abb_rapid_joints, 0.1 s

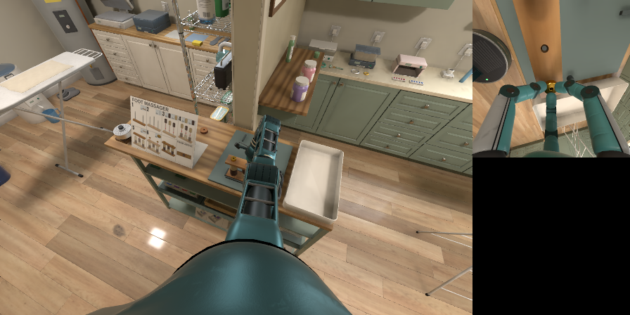R joints 5 52 37 20 -107 51, 615 -39 169, 13 -19 -97, 58 -78 23, 14, tips 0 -18 151, 13 8 150, -10 6 150. Torso joints 841. Base. Camera 103 8 888, 61 7 -79, 12 -99 0
MoveAbsJ [5.0,51.5,37.1,19.8,-106.7,51.1], vmax, fine, tool0;
g_MoveTo 13.6;
Set_thumb [0.0,-17.8,151.3];
Set_index [13.4,7.8,150.3];
Set_middle [-10.4,6.0,150.1];
Set_torso [840.9];
Set_base [0.0,0.0,0.0];

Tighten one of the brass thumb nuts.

MoveAbsJ [5.8,49.2,41.6,27.0,-95.8,80.7], vmax, fine, tool0;
g_MoveTo 0.0;
Set_thumb [0.0,3.0,140.3];
Set_index [-10.5,-6.2,133.7];
Set_middle [12.5,-7.6,133.2];
Set_base [0.2,0.0,0.0];
